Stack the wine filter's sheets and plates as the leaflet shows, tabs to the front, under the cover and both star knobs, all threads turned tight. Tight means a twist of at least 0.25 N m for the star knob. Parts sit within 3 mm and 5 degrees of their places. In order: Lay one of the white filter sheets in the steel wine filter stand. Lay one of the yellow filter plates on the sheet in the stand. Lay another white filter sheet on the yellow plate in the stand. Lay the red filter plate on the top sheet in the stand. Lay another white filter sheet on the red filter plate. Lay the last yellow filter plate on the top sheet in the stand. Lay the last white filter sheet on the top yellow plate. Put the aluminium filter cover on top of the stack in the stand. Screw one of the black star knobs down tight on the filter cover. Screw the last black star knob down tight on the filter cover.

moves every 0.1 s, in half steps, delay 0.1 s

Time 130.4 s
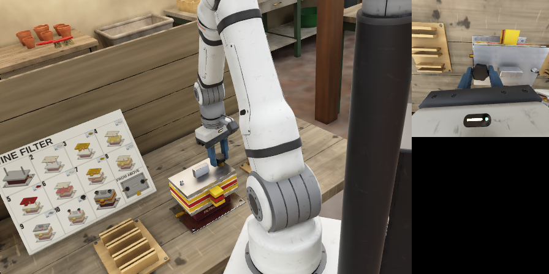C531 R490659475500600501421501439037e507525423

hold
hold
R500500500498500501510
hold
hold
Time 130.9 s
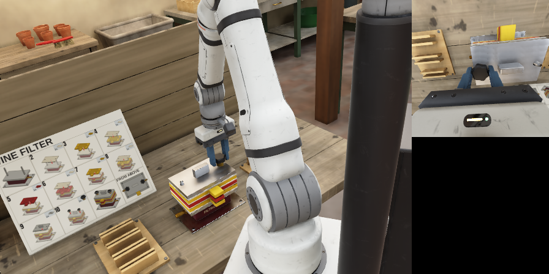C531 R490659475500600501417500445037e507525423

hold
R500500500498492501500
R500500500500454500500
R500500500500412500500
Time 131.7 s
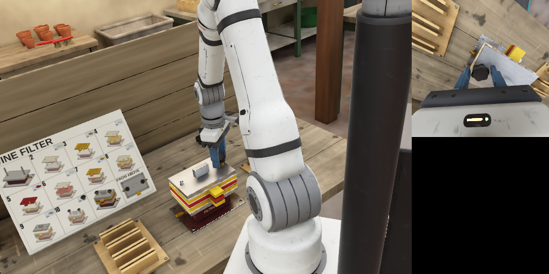C531 R490659475500600500472500404047e507525424

R500500500501384502500
R500500500501384502500
R500500500498384501500
R500500500500382500500
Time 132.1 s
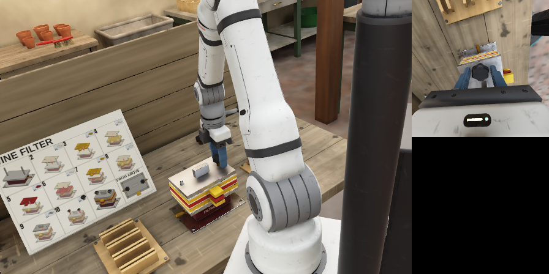C531 R490659475500600500550500414047e507525424

R500498500500382500500
R502498499500384500500
R500500500498384501500
R500500500498384501500
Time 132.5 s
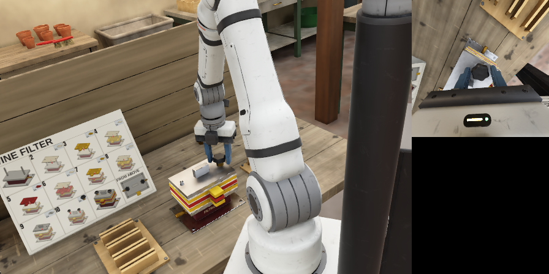C531 R490659475500600500597500478047e507525423

R500500500500384500500
R500500500501382502500
R500500500501382502500
R500500500498390501500
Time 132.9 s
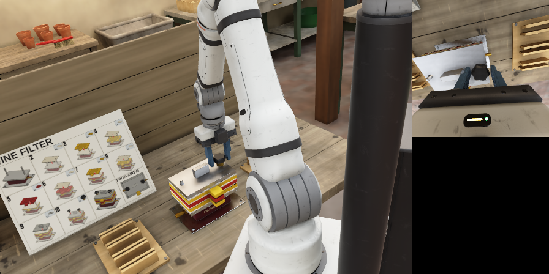C531 R490659475500600500583500556047e507525424

R500500500500430500500
R500500500500470500500
hold
hold
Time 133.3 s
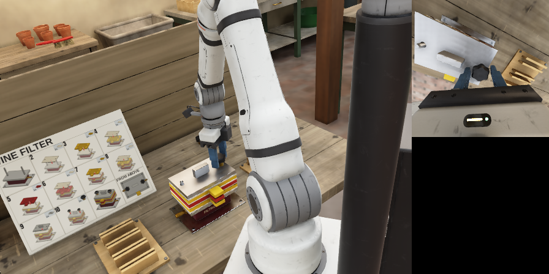C531 R490659475500600500544500590047e507525424

hold
R500498500500502500481
hold
hold
hold
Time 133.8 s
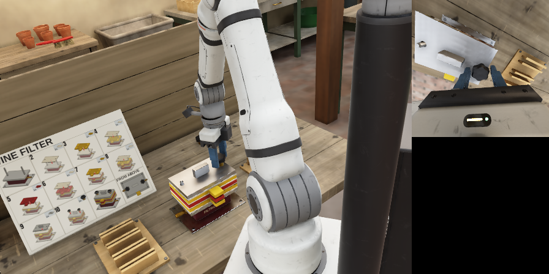C531 R490659475500600500544500590042e507525424

hold
hold
R500500500500522500500
R500500500500562500500
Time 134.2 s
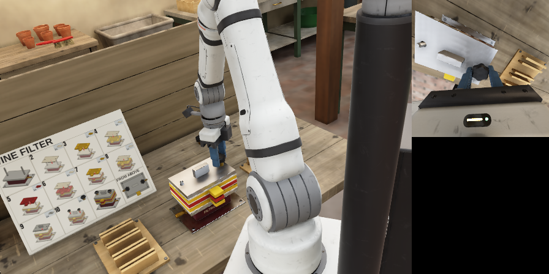C531 R490659475500600500545500589037e507525424

R500500500500594500500
R500500500499608498500
R500500500499610498500
R500500500499610498500
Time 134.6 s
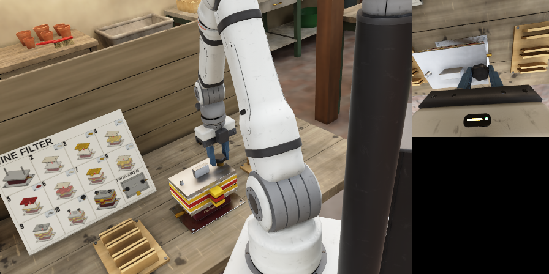C531 R490659475499600500590501544037e507525424

R500500500499608498500
R500500500499608498500
R500500500499608498500
R500500500499610498500
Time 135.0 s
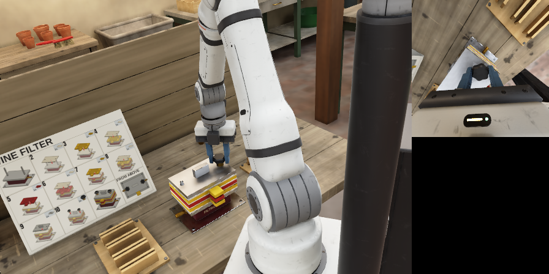C531 R490659475499600500596501470037e507525423

R500500500498610496500
R500500500498608496500
R500500500496608497500
R500500500497610499500
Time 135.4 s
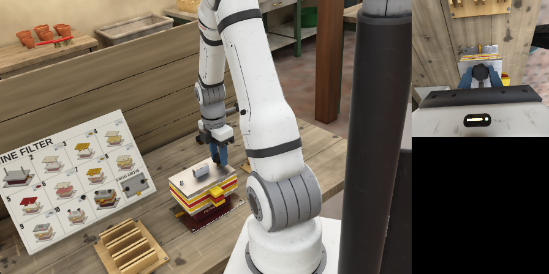C531 R490659475499600501549501413037e507525423

R500500500497602499500
R500500500497586499500
R500500500497574499500
R500500500497570499500
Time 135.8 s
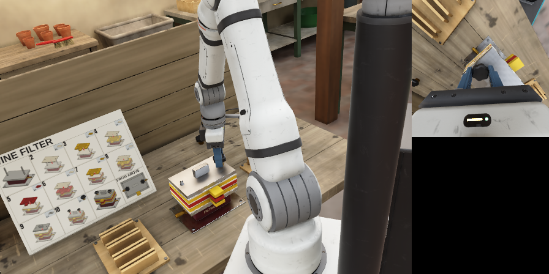C531 R490659475499600501487501401037e507525423

R500500500497556499500
R500500500497532499500
hold
hold
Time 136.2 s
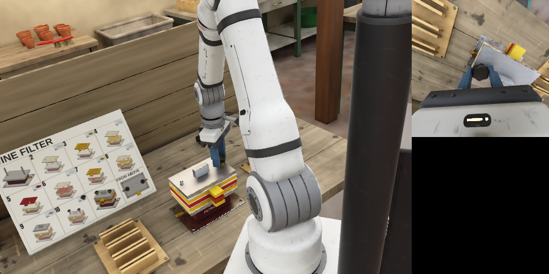C531 R490659475500600501458501409037e507525424

R500500500498504501510
hold
hold
hold
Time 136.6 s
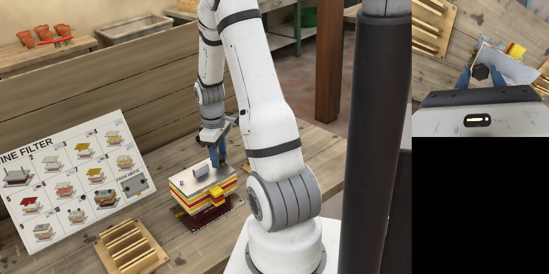C531 R490659476500600500457500410047e507525424

R501496497500502500507
R500478500
R498458505500498500500
R493446529502488499500
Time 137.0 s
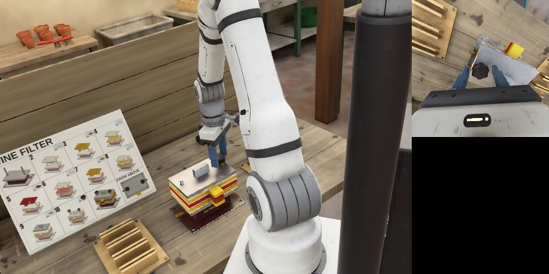C531 R490656476500600500457500410054e507524422

R488450554503478501500
R481466578501468502500
R480484590500462500500
R478500595499458498500
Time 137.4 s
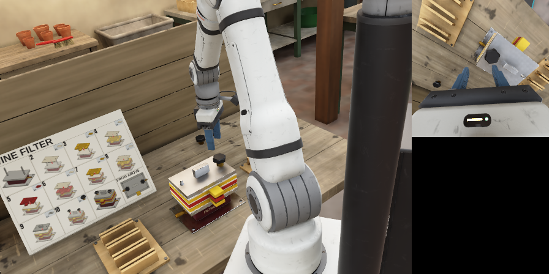C531 R487647487499600501472501404054e508524421

R478510595497458499500
R478522595496460500500
R480530594496460500500
R479540593496460500500
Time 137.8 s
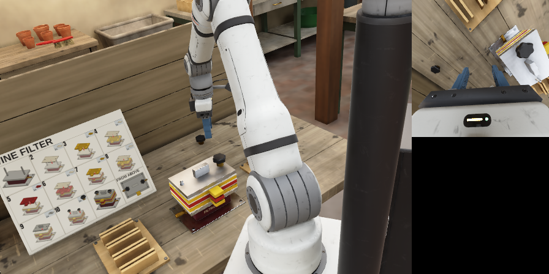C531 R482650506500600498501498400054e504532436

R477544592496460500500
R478550594498460501500
R478554594498460501500
R479558593499460503500
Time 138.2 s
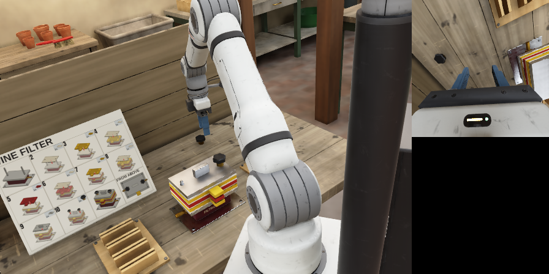C531 R478659525501600495529495404054e500547452

R478560594499460503500
R478560594502460504500
R479558593504460503500
R482550585506464503500
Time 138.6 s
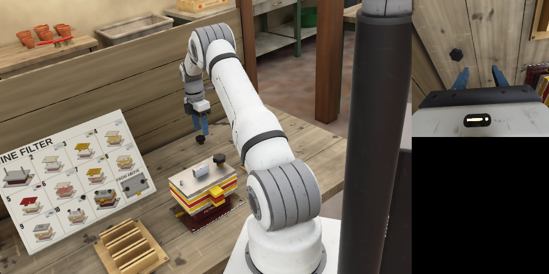C531 R473671544501600495555495417054e496568466

R484542572508468502500
R487528552508478502500
R492516532505486502500
R497506515
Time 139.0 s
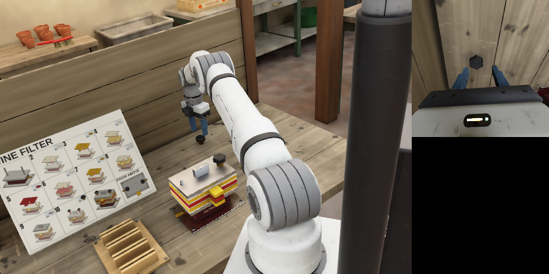C531 R470679557500600499570499429054e494587473

hold
hold
hold
R499504503501494502500
R499510503501488502500
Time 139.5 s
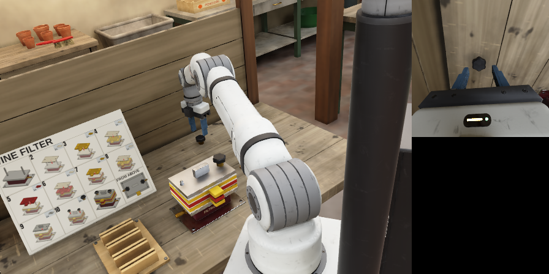C531 R470679558500600500571499430054e494590474

R497518504502480499500
R497526504502476499500
R497536504500482500500
R499538503501490502500
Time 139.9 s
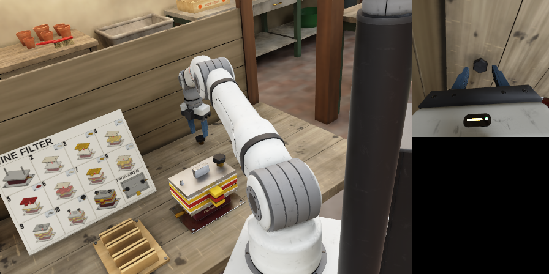C531 R470683559500600500579500439054e494592475

R500534500
R500522500
R502512499
hold
